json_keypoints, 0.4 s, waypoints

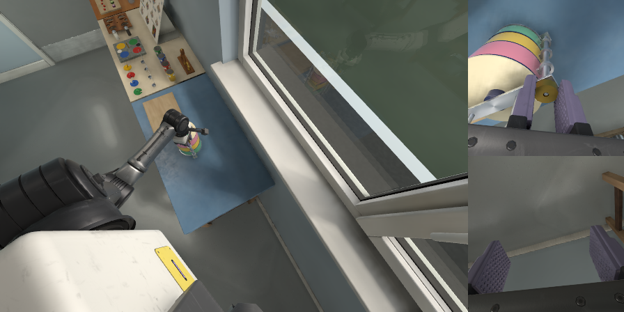R -288 -111 166, 0 0 -100, 42 91 0, 94. L 304 472 206, 0 0 -100, -83 -56 0, 25. Base. Head 46 69. Camera 199 40 1002, 25 26 -93, 72 -69 0
{"right": {"points": [-287.8, -110.4, 286.0, -311.6, -162.4, 166.1, -263.4, -59.1, 165.9]}, "left": {"points": [304.0, 472.2, 325.6, 285.2, 459.5, 205.6, 322.3, 484.7, 205.5]}, "base": [0.0, 0.0, 0.000], "head": [0.809, 1.201]}

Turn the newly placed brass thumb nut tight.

{"right": {"points": [-287.8, -110.4, 286.0, -311.7, -162.4, 166.1, -263.5, -59.1, 165.9]}, "left": {"points": [303.9, 472.0, 325.6, 284.1, 466.2, 205.6, 323.2, 477.9, 205.6]}}
